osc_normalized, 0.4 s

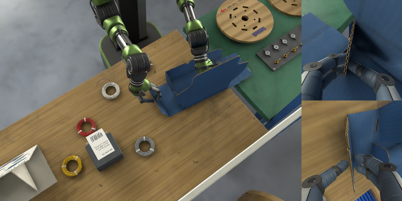R 657 -194 61, 32 44 -84, -1 89 46, 10, tips 0 -14 145, 12 11 147, -12 14 147. L 701 118 25, 55 41 -73, 60 -80 0, 0, tips 0 0 141, 12 -13 146, -12 -14 145. Base. Camera 1121 -449 1217, -36 19 -91, 45 89 0

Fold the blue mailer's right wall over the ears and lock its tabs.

[-0.001, 0.004, -0.014, 0.000, 0.000, 0.000, 0.99, 0.000, 0.037, 0.000, 0.000, -0.011, 0.000, 0.000, -0.035, 0.001, 0.000, 0.000, 0.000, 0.000, 0.000, 0.000, 1.00, 0.000, 0.000, 0.000, 0.000, 0.000, 0.000, 0.000, 0.000, 0.000, 0.000, 0.000, 0.000]
